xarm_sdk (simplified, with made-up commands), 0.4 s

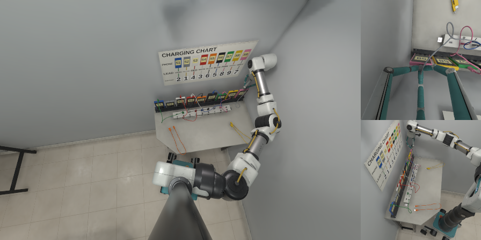R 747 -369 187, 10 -1 -99, 7 100 0, 3, tips 0 -11 198, 9 6 198, -2 1 196. Base. Camera 39 3 1078, 35 8 -93, 20 -98 0
arm.set_servo_cartesian([746.8, -368.7, 187.2, -179.9, 5.8, 176.3])
arm.set_gripper_position(15)
arm.move_thumb(0.0, -11.2, 198.5)
arm.move_index(8.5, 5.7, 198.2)
arm.move_middle(-2.2, 0.7, 196.0)
base.move(0.0, 0.0, 0.0)

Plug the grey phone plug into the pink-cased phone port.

arm.set_servo_cartesian([746.1, -369.5, 184.8, -182.5, 6.6, 176.3])
arm.set_gripper_position(14)
arm.move_thumb(0.0, 4.6, 192.6)
arm.move_index(-6.5, -14.3, 189.2)
arm.move_middle(3.3, -2.2, 193.9)
base.move(-0.2, 0.0, 0.0)
